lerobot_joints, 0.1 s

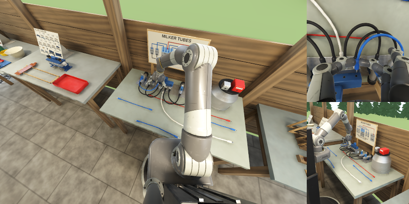R joints 3 47 20 86 -25 51 -64, 691 151 129, 7 12 -99, 35 93 14, 6, tips 0 -17 157, 30 95 176, 0 12 159, -30 95 176. Torso joints 826. Base. Head 2 56. Camera 12 159 863, 56 2 -83, 3 -100 0
{"j1.pos": 2.5, "j2.pos": 47.0, "j3.pos": 19.7, "j4.pos": 86.4, "j5.pos": -25.4, "j6.pos": 51.0, "j7.pos": -64.1, "grip.pos": 4, "thumb_x.pos": 0.0, "thumb_y.pos": -17.2, "thumb_z.pos": 156.9, "index_x.pos": 30.3, "index_y.pos": 94.9, "index_z.pos": 176.2, "middle_x.pos": 0.0, "middle_y.pos": 12.2, "middle_z.pos": 159.0, "ring_x.pos": -30.3, "ring_y.pos": 95.5, "ring_z.pos": 175.9, "t1.pos": 825.7, "forward.pos": 0.0, "left.pos": 0.0, "turn_left.pos": 0.0, "pan.pos": 2.0, "tilt.pos": 56.0}

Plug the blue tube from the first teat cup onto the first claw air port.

{"j1.pos": 2.3, "j2.pos": 48.4, "j3.pos": 19.3, "j4.pos": 85.1, "j5.pos": -25.8, "j6.pos": 49.9, "j7.pos": -64.3, "grip.pos": 0, "thumb_x.pos": 0.0, "thumb_y.pos": -0.7, "thumb_z.pos": 146.8, "index_x.pos": 30.3, "index_y.pos": 94.5, "index_z.pos": 176.4, "middle_x.pos": 0.0, "middle_y.pos": -13.7, "middle_z.pos": 142.3, "ring_x.pos": -30.3, "ring_y.pos": 95.6, "ring_z.pos": 175.8, "t1.pos": 825.8, "forward.pos": -0.1, "left.pos": 0.0, "turn_left.pos": 0.0, "pan.pos": 2.0, "tilt.pos": 55.9}
